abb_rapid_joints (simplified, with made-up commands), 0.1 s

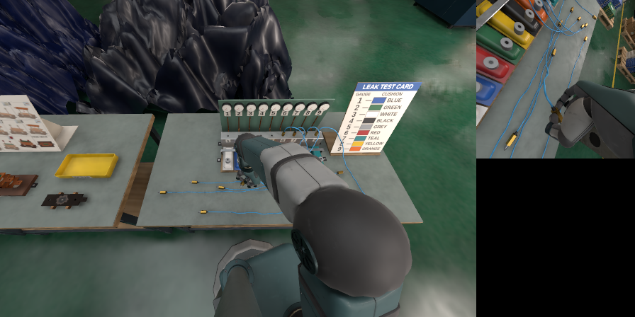R joints -87 32 102 60 123, 63 465 927, -50 15 -86, 64 -61 -47, 1, tips 19 37 106, 19 61 106, 7 45 62. Torso joints 630. Base. Head 70 60. Camera -37 236 1565, 17 47 -87, 94 -34 0
MoveAbsJ [-87.2,32.0,102.1,60.2,123.4], v10, fine, tool0;
g_MoveTo 1.3;
Set_thumb [18.5,36.8,105.9];
Set_index [19.0,60.9,106.2];
Set_middle [6.6,45.5,62.5];
Set_torso [630.4];
Set_base [0.0,0.0,0.0];
Set_head [70.3,60.0];

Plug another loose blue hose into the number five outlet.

MoveAbsJ [-84.9,28.2,106.4,50.6,119.1], v400, fine, tool0;
g_MoveTo 0.0;
Set_thumb [19.6,46.9,100.4];
Set_index [19.6,51.9,102.2];
Set_middle [6.7,45.1,61.7];
